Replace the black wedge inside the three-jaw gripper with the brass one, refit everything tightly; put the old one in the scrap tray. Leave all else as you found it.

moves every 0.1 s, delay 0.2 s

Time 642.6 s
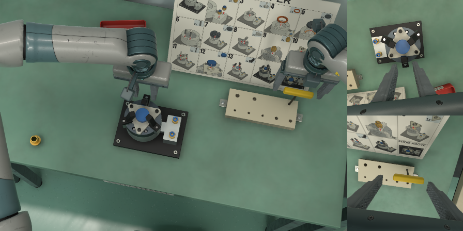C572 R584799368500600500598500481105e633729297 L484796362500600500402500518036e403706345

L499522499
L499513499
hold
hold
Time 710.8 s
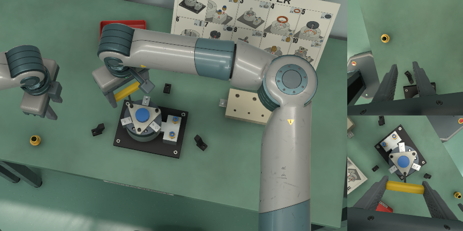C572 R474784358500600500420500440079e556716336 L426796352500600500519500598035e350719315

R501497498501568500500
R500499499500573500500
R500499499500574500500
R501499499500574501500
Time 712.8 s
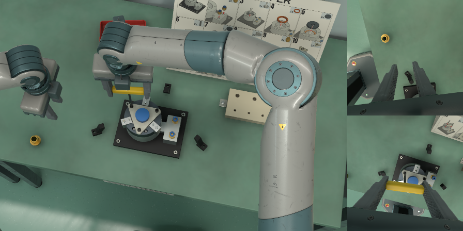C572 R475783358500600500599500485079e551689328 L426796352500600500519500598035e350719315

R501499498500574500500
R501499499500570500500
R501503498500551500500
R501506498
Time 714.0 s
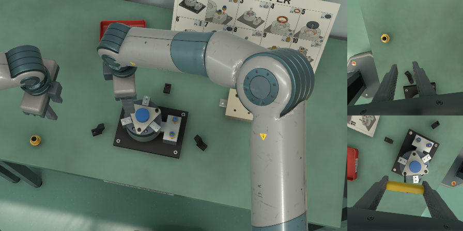C572 R475784358500600500509500400079e542678322 L426796352500600500519500598035e350719315

R501501499500424500500
R501501499500423501500
R501501499500423501500e514526513
R501501499500423501500
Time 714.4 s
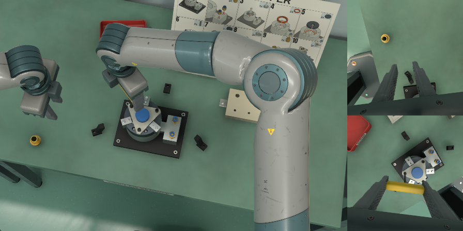C572 R474784358501600500568499426079e547685326 L426797352500600500519500598035e350719315

R501501499500423500500
R501501499500423500500
R501500499499423500500
R502501499499422501500
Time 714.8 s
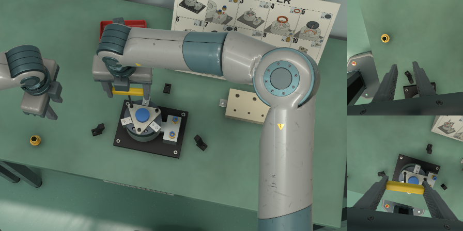C572 R474784358501600500600499506079e551692329 L426796352500600500519500598035e350718315

R502501499499422501500e506524508
R502500499500424501500
R501500499500425500500
R501500499500426500500
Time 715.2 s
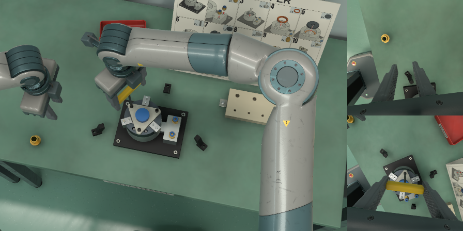C572 R474784358500600500558500581079e554700332 L426797352500600500519500598035e350718315

R501500499500426500500
R501500499500426500500
R501500499500427500500e502516504
R501500499500427500500
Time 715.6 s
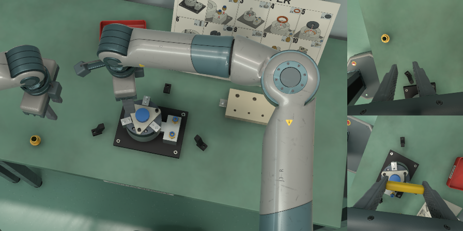C572 R474784358500600500487500599079e555706334 L426796352500600500519500598035e350719315

R501500499500427500500
R501500499500426500500
R501500499500426500500
R501500499500426500500e499514503
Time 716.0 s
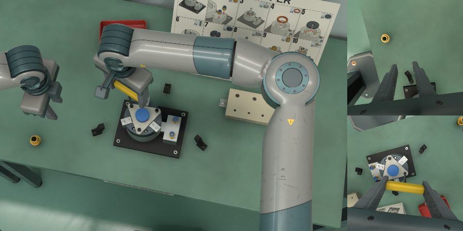C572 R474784358500600500412500547079e556710335 L426796352500600500519500598035e350719315

R501500499500426500500
R501498499500440500500
R501495499500470500500
R502492499500506500500
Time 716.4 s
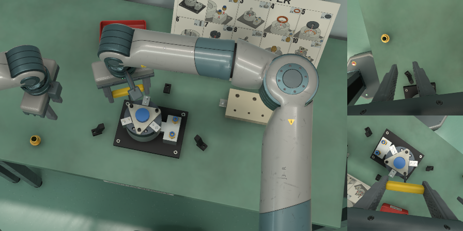C572 R474784358500600500403500474079e557715336 L426796352500600500519500598035e350719315

R501492499500540500500e499490498
R501494499500561500500e497488498
R501498499500571500500e497489498
R501499499500573500500
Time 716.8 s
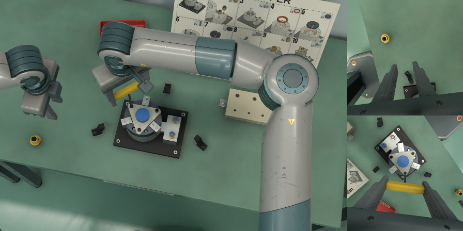C572 R475782358500600500411500454079e557714336 L426797352500600500519500598035e350719315

R501499499500574501500
R501499499500574501500e498487497
R501499499500575500500
R501498499500575500500
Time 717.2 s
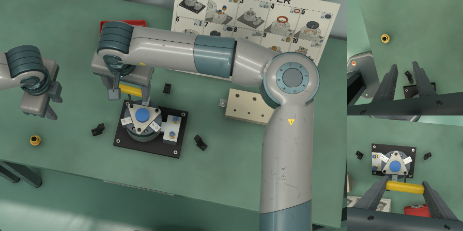C572 R474782358500600500403501525079e556710335 L426796352500600500519500598035e350719315

R501499499500575500500
R501499499500574500500
R501499499500574500500e495483495
R501499499501575500500
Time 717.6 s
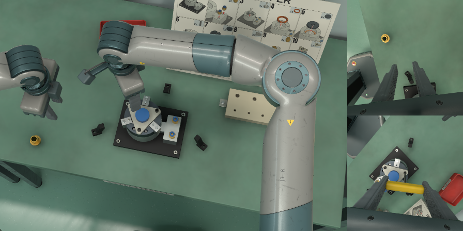C572 R474782358500600500467500594079e555705334 L426796352500600500519500598035e350719315

R501498499501575500500
R501498498500575500500
R502498499500575500500
R502499499500575500500
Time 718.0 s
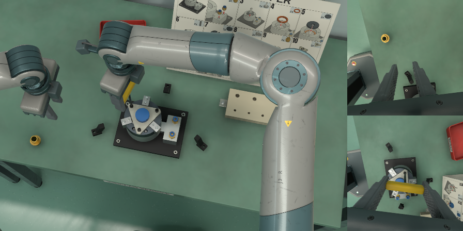C572 R474782358500600500551500586079e554698332 L426796352500600500519500598035e350719315

R502499499500574500500e489478491
R501499498500574500500
R501498498501574500500
R501498498500575500500
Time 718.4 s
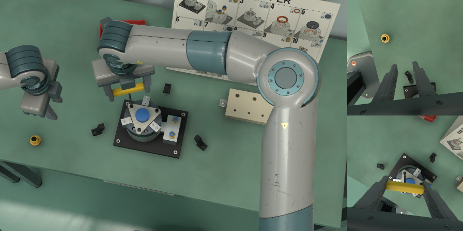C572 R475782358500600500599500516079e552692329 L426797352500600500519500598035e350719315

R501499499500575500500
R501499499500575500500
R501499499500575500500
R501500499500564500500
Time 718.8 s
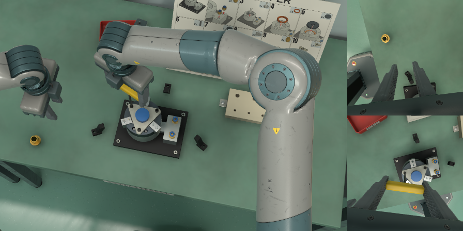C572 R475782358500600500576500435079e547684325 L426796352500600500519500598035e350719315

R501504498500541500500
R501506499
R501505499
hold
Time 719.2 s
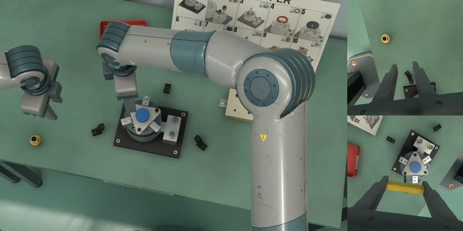C572 R475783358500600500511500401079e542677321 L426796352500600500519500598035e350719315

R501501499
hold
hold
R501501499500475500500
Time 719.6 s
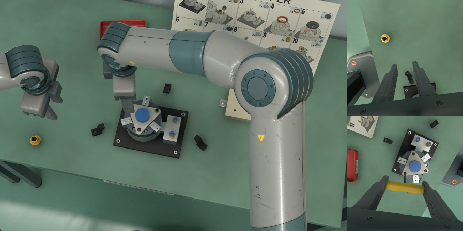C572 R475784358500600500506500400079e541677321 L426796352500600500519500598035e350719315

R501501498500450500500
R501501498500430500500
R501501499500425500500
R502501499500423500500
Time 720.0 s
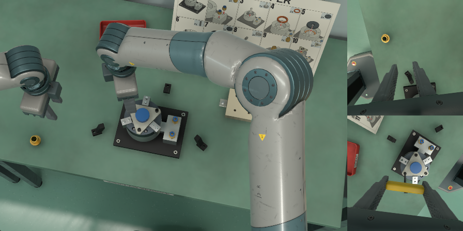C572 R474784358500600500528500404079e543679322 L426797352500600500519500598035e350719315

R502501499499423501500
R502501499499422501500e514527513
R501501499499422500500
R501500499500422500500
